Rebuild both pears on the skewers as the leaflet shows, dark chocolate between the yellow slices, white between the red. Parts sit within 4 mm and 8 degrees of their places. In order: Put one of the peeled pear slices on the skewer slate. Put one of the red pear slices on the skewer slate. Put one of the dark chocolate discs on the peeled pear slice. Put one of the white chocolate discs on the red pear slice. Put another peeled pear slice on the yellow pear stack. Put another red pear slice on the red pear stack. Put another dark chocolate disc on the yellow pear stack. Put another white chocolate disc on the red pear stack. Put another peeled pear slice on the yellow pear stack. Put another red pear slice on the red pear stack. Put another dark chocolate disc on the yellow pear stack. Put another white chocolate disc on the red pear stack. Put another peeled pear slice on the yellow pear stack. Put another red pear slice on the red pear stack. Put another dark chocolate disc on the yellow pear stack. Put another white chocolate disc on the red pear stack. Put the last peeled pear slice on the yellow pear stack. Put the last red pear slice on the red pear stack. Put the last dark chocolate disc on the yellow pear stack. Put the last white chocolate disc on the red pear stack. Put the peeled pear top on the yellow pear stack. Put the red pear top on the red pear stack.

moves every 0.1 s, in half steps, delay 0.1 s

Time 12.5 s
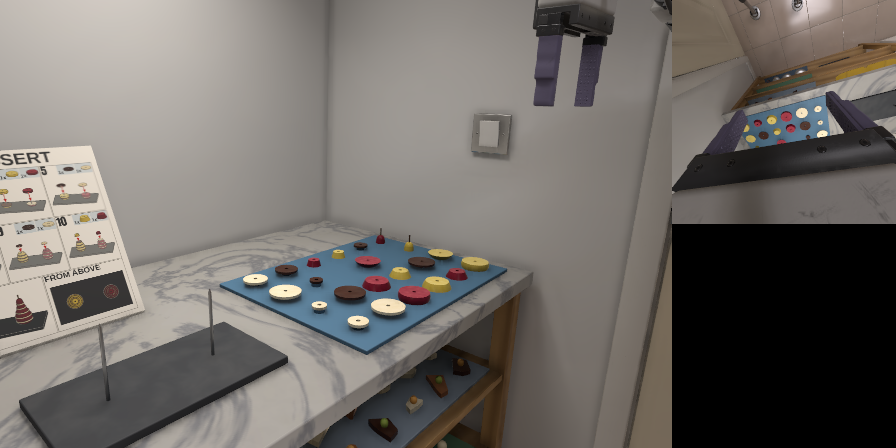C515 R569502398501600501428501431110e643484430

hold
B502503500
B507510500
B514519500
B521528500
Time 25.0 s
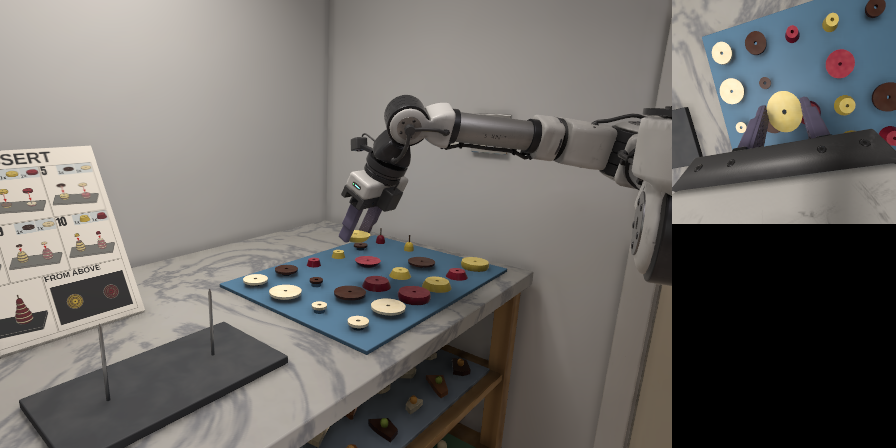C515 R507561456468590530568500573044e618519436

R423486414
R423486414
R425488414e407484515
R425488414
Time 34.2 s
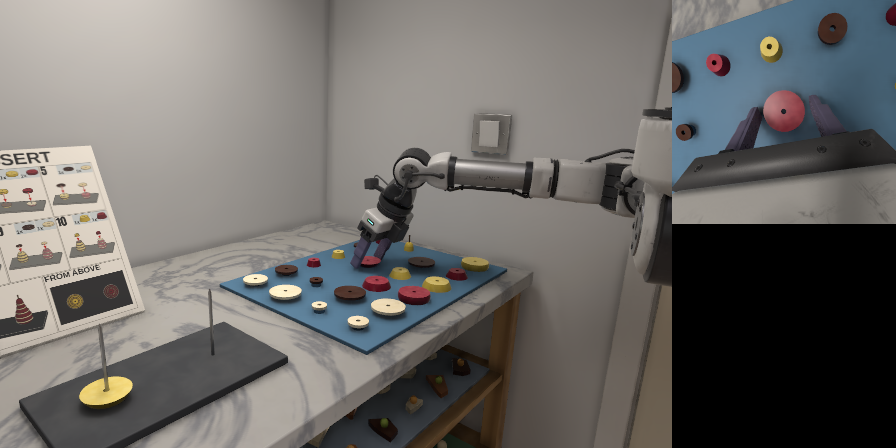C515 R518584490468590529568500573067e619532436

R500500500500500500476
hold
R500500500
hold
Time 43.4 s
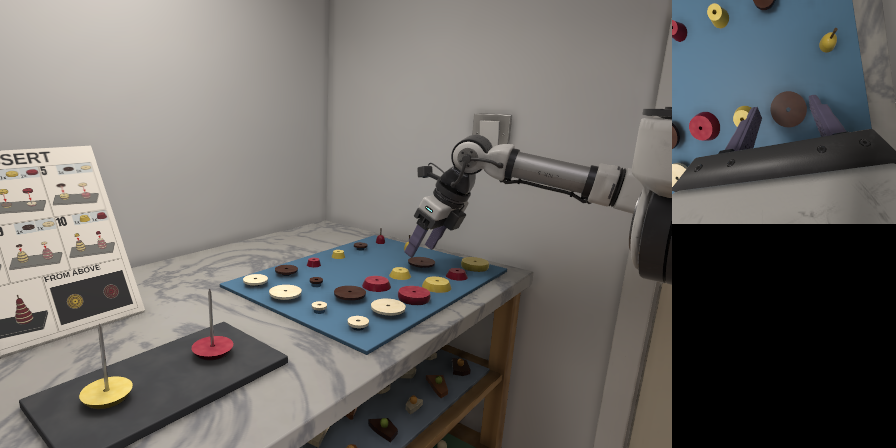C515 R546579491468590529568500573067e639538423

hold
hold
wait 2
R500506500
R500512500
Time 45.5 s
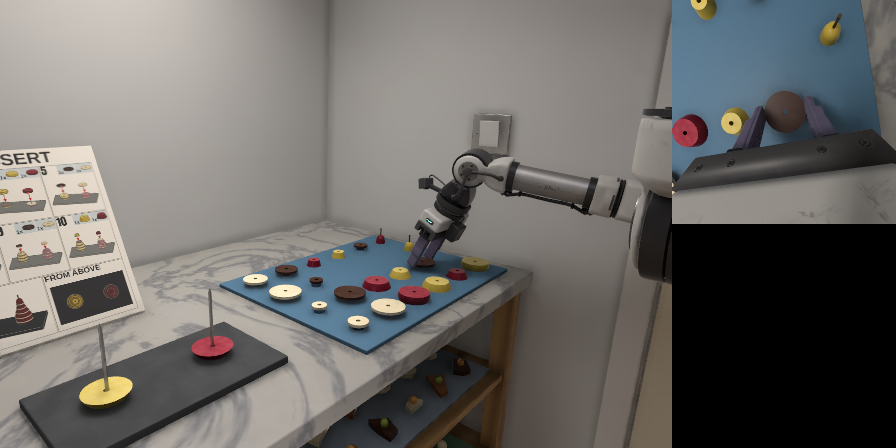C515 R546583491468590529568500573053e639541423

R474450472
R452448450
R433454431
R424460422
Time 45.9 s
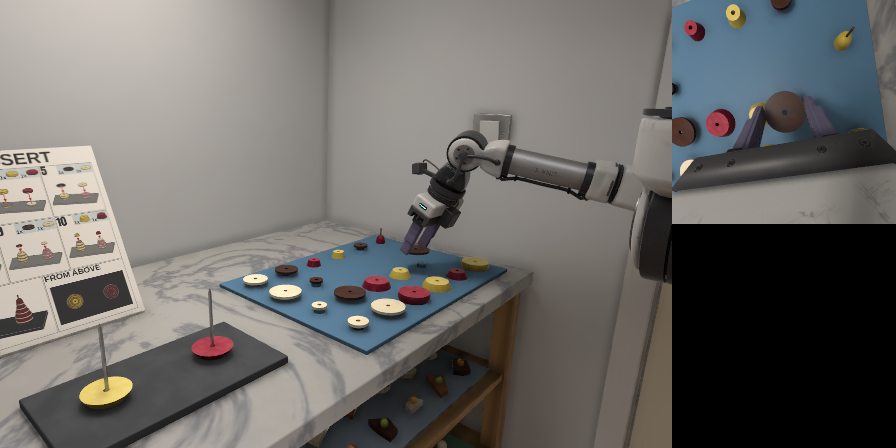C515 R540574484468590529568500573053e638536424

R422468418
R420472417e455484531
R420476415500500500500
R418478415
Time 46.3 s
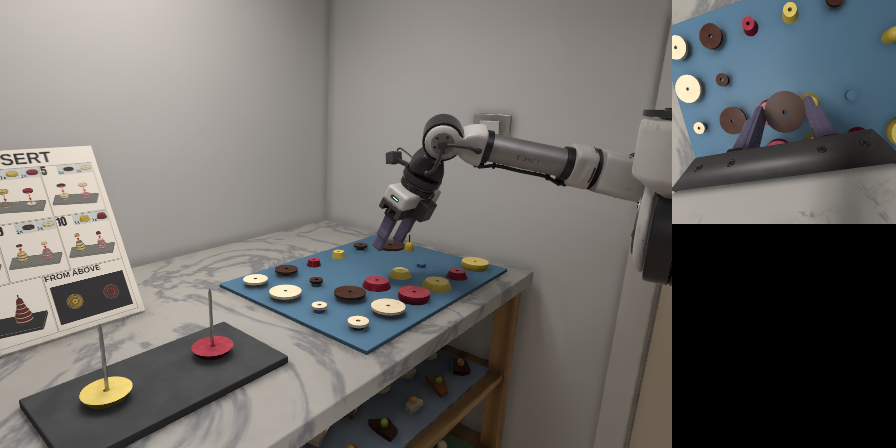C515 R524567467468590530568500573053e631531429

R418478415
R418480415
R420482415
R420484415
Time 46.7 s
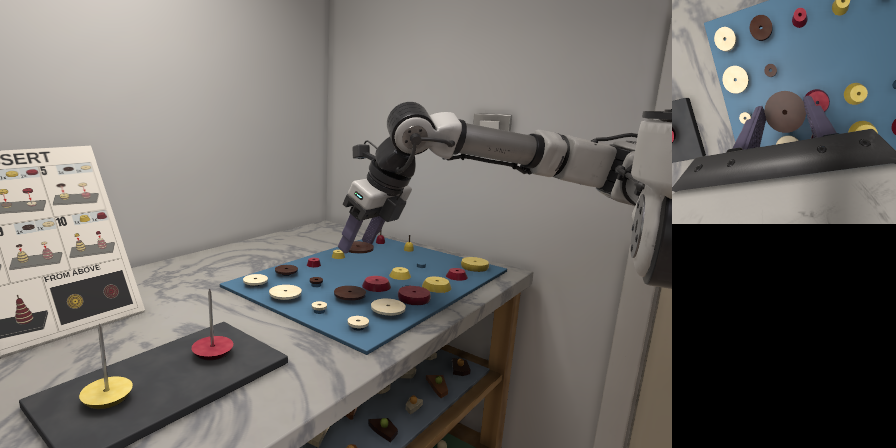C515 R508563449468590530568500573053e618526436

R418484415
R418486415
R418486415
R420486415e389482509
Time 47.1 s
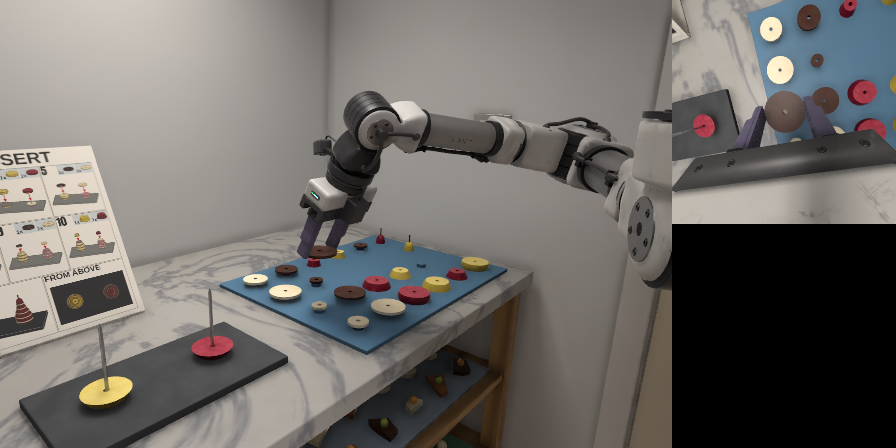C515 R491560432468590530568500573053e598521441

R421488413
R419490413
R419490413
R418490415
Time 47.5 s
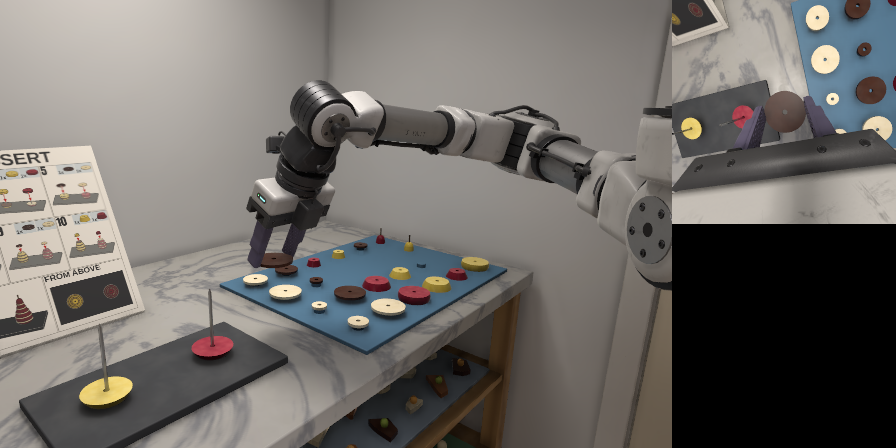C515 R475558414468590530568500573053e575516442

R420492415
R421492413
R419492413500500500500
R419494413
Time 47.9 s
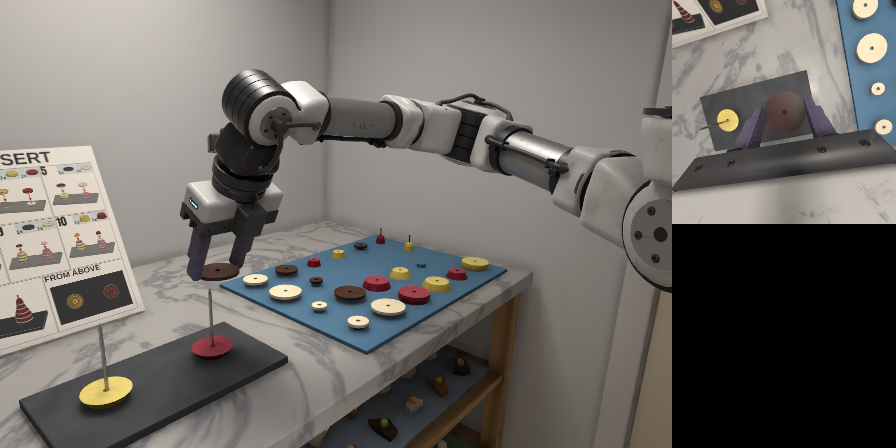C515 R459556396468590530568500573053e552512435

R420498415
R422500418
R430502426
R441506437
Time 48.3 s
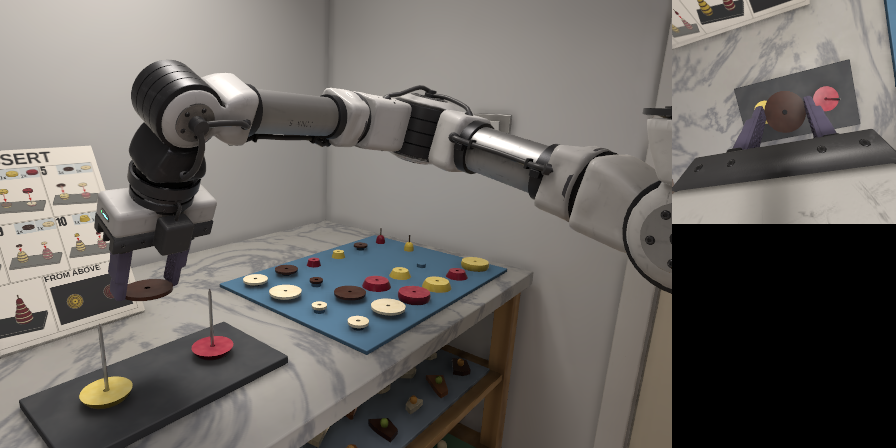C515 R443555379468590530568500573053e531510423

R459510457
R474514472
R487510487
hold
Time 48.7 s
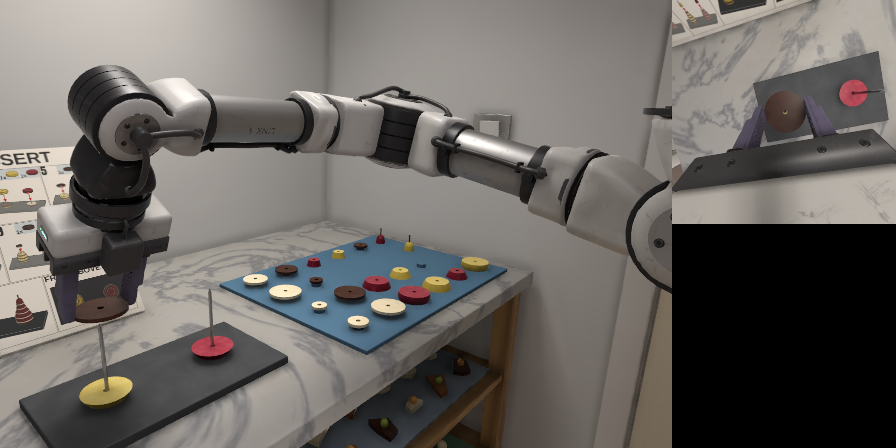C515 R435558370468590530568500573053e521511415

hold
hold
hold
R500508500
R502518500e498516502
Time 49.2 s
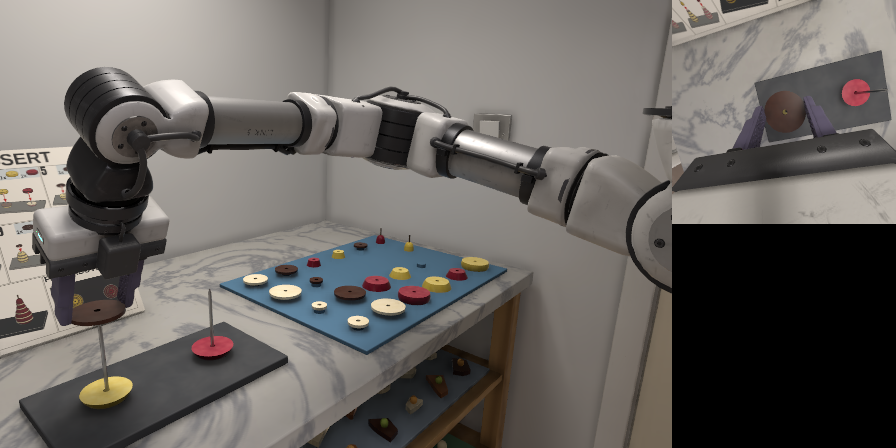C515 R435558370467590530568500573053e520511414

R502526500
R500530500
R500544500
R500560500
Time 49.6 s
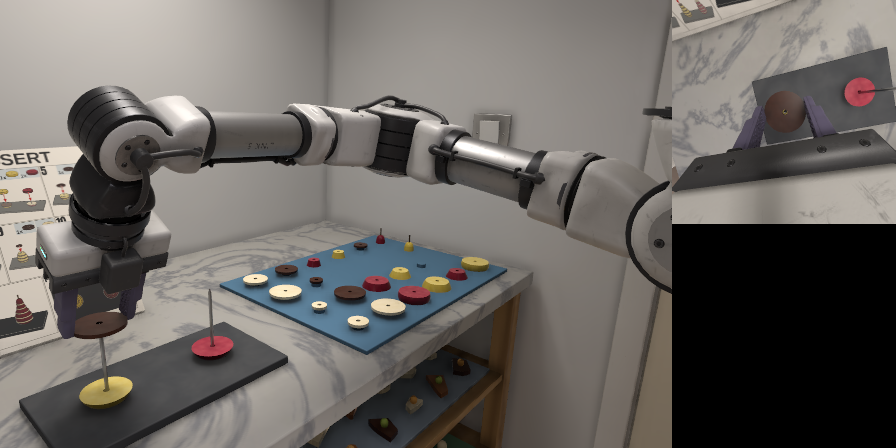C515 R435562370467590530568500573053e520514415

R500570500500500498500
R500568502
R500554500
R500538500
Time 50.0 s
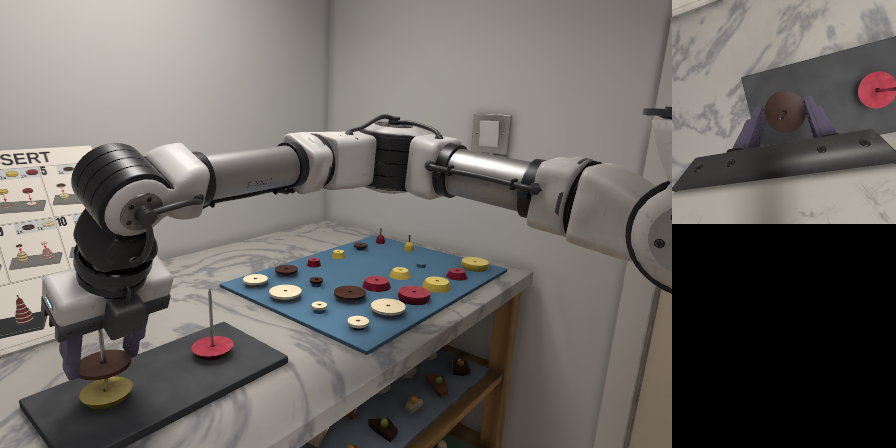C515 R435575370468590530568500573053e519520415

R500522500
R500512500500500500513
hold
hold
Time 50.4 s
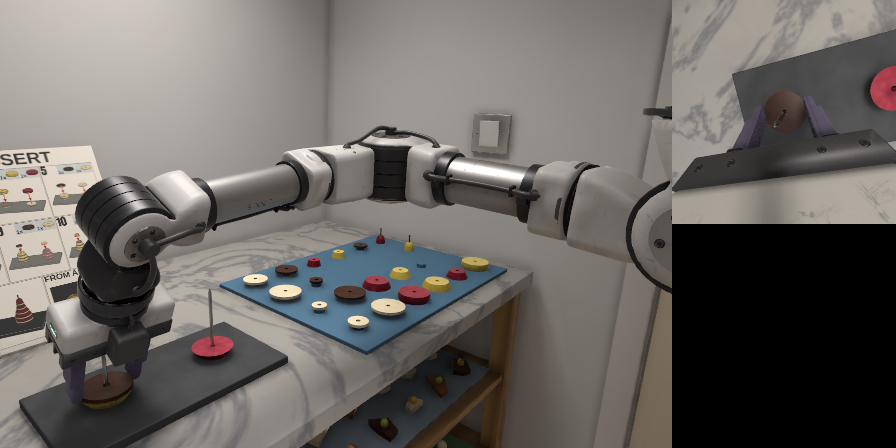C515 R435581370468590530568500573053e519523415

hold
hold
hold
hold
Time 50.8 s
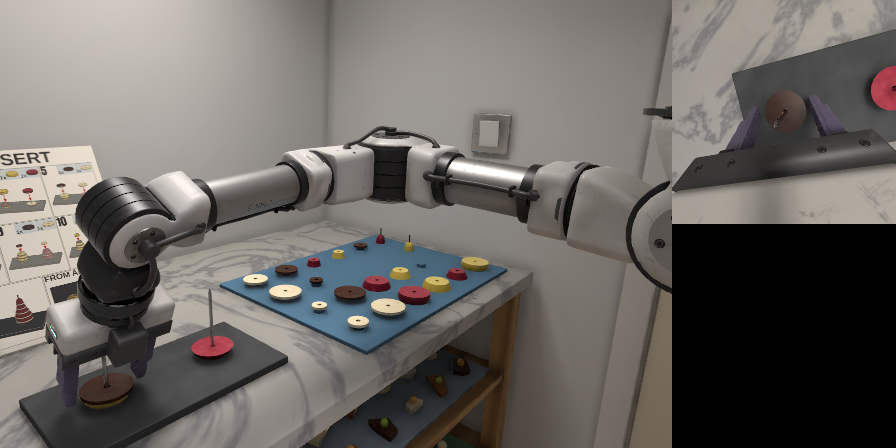C515 R435581370468590530568500573066e519523415

hold
R500484500
R500462500
R500432500
R502412502
R507400513
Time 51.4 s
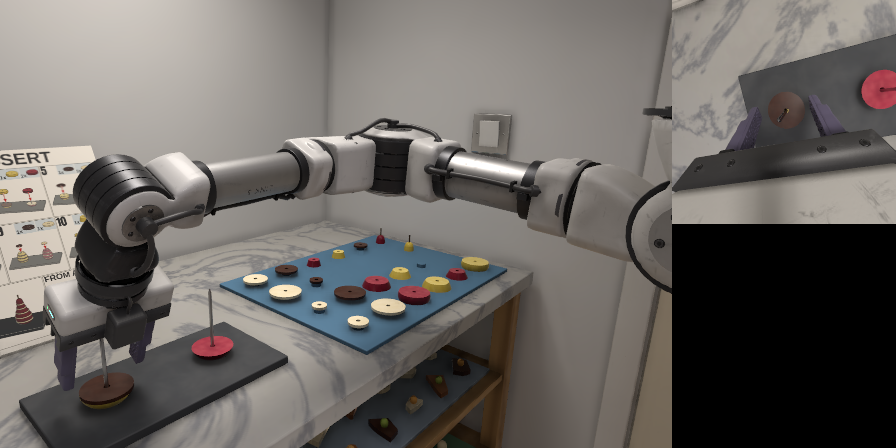C515 R435574370468590530568500573066e519520415

R514402527
R530424555
R544452578
R553482594
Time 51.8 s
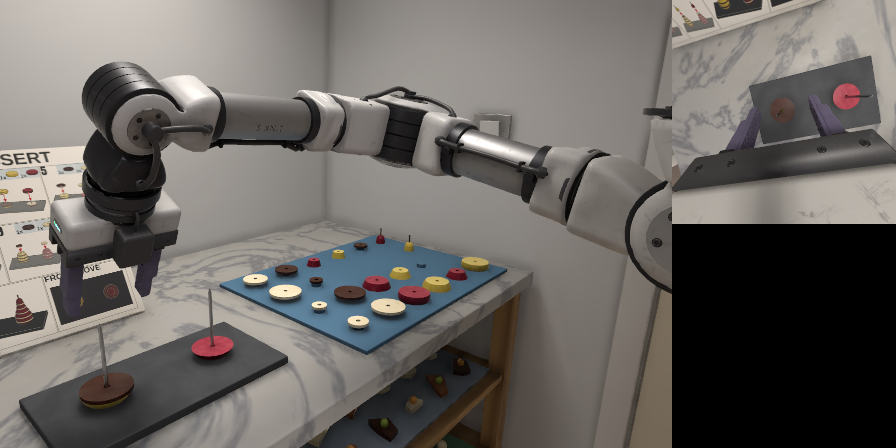C515 R438555376468590530568500573066e524510418

R554500599
R554516599
R555524597e586526551
R553530594500500500500
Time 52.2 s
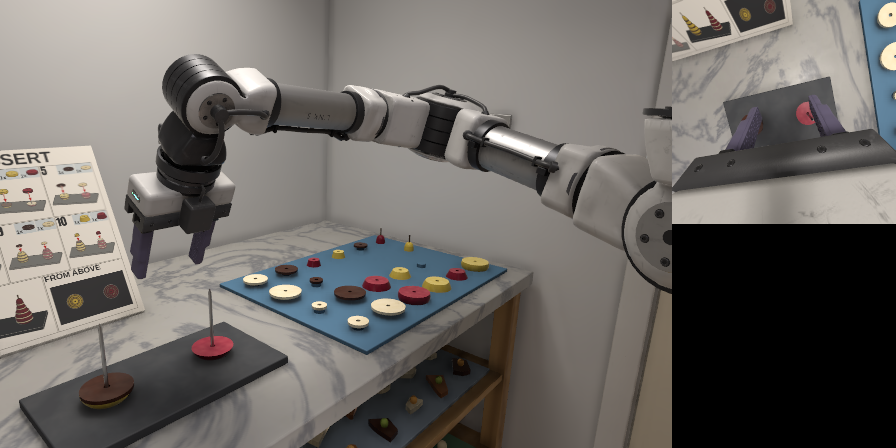C515 R449554395468590530568500573066e541510430

R553532594
R553538592
R553540592
R551544590
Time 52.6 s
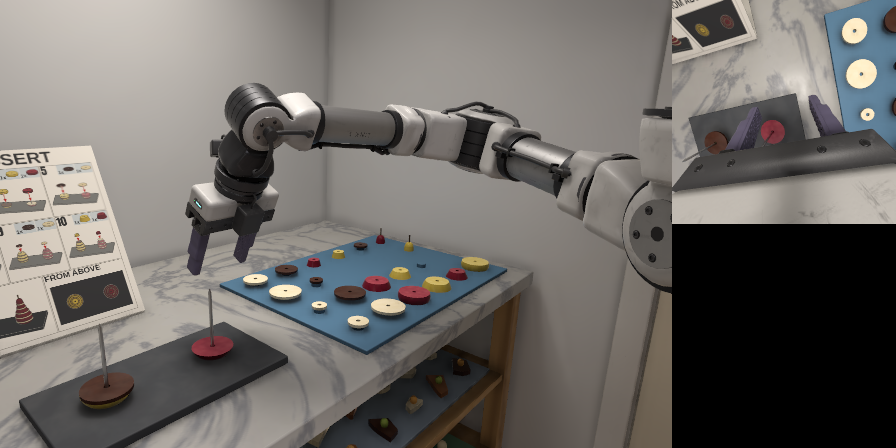C515 R459560415468590530568500573066e558516438

R551546590
R549548588
R547548586
R542546576
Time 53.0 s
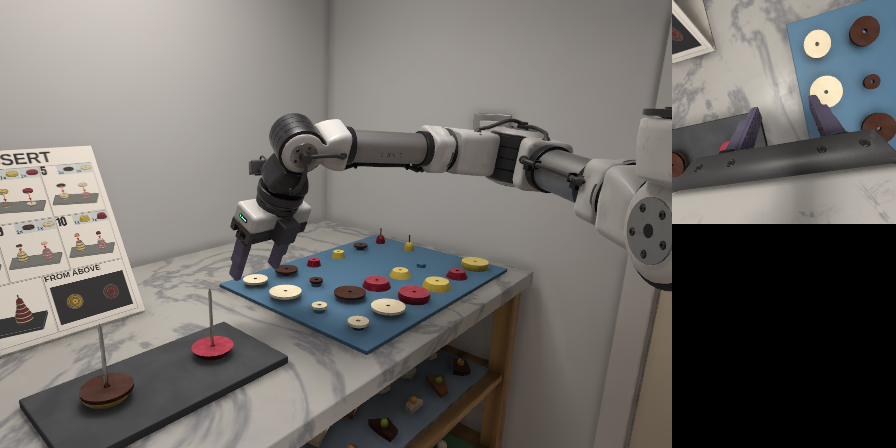C515 R470569433468590530568500573066e575522442

R535540561
R525532542
R516524527
R507514511
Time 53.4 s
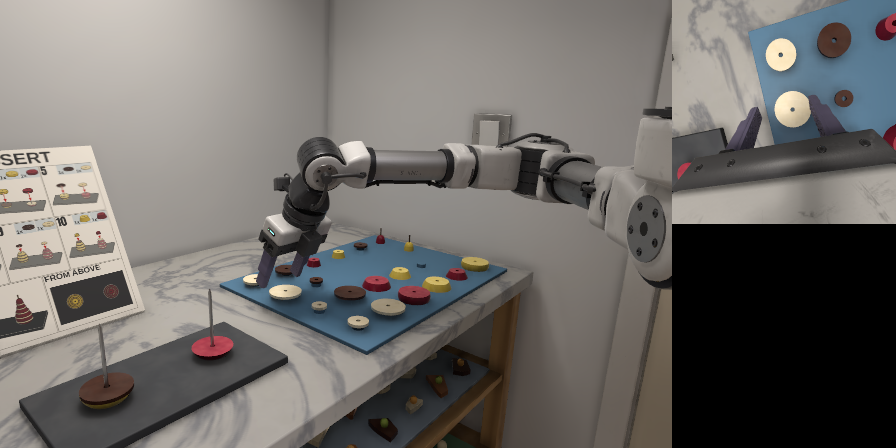C515 R477578447468590530568500573066e585528443

R502506502
hold
hold
hold
R502506498
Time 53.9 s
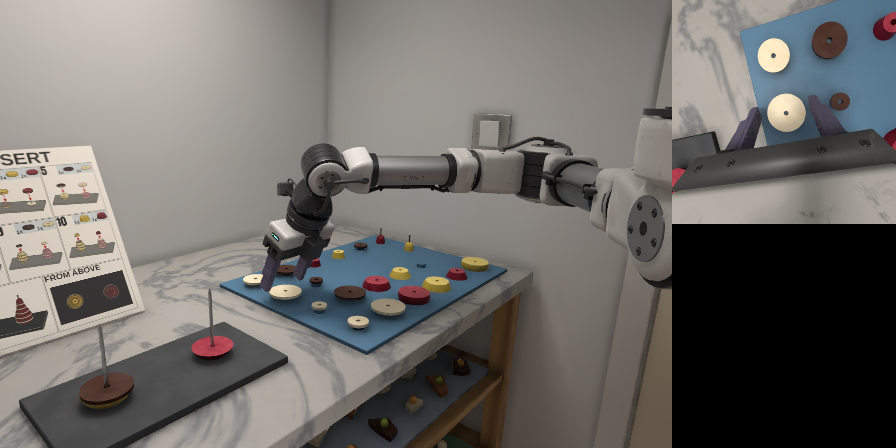C515 R478580448468590530568500573066e586528443

R504512496
R504518498
R502518498
R500514500
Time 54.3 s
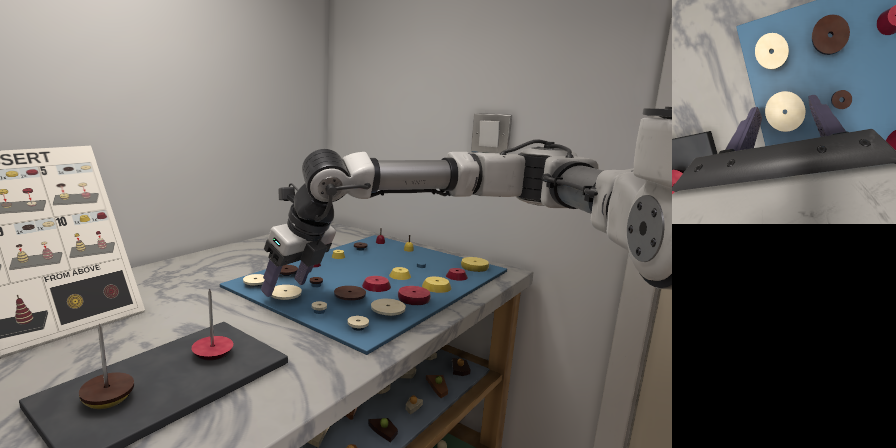C515 R478582448468590530568500573066e586529443

hold
R500502500
hold
R500502500500500500485
R500500500
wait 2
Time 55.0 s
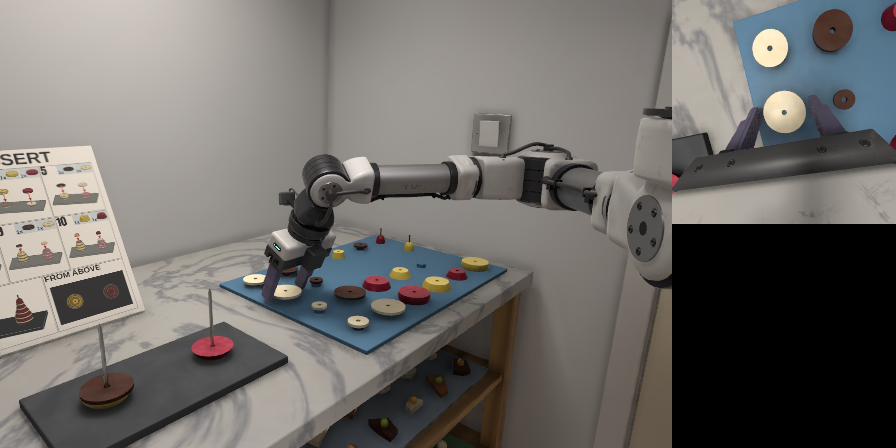C515 R478584447468590530568500573066e586530443

hold
hold
hold
hold
R500486500
